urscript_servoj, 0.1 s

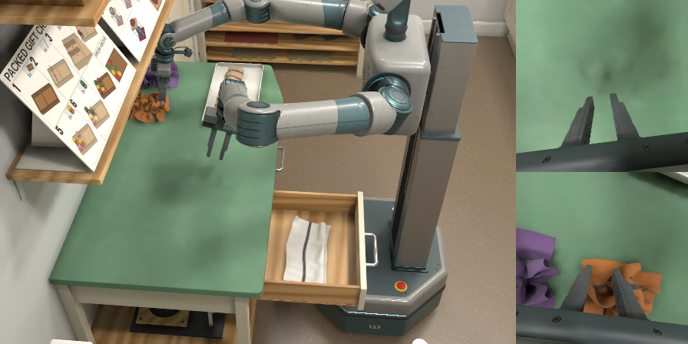R joints 94 13 -109 44 103 -71 20, 844 -161 824, 15 4 -99, -18 98 1, 37. L joints 111 36 -119 118 81 -66 -7, 592 174 861, 26 1 -97, 97 0 26, 30. Torso joints 605. Base. Camera 285 1647 2195, 8 -72 -69, -99 -10 -2
servoj([1.6321, 0.2288, -1.9104, 0.7764, 1.8014, -1.2358, 0.3444]) # right
rq_move(182) # right
servoj([1.9384, 0.6296, -2.0799, 2.0669, 1.4189, -1.1438, -0.1186]) # left
rq_move(195) # left
set_torso([0.605])
set_base([0.000, 0.000, 0.0000])

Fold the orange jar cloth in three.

servoj([1.6235, 0.2244, -1.9106, 0.7687, 1.7933, -1.2270, 0.3452]) # right
servoj([1.9378, 0.6295, -2.0799, 2.0652, 1.4197, -1.1432, -0.1204]) # left
set_base([0.000, 0.000, 0.0002])
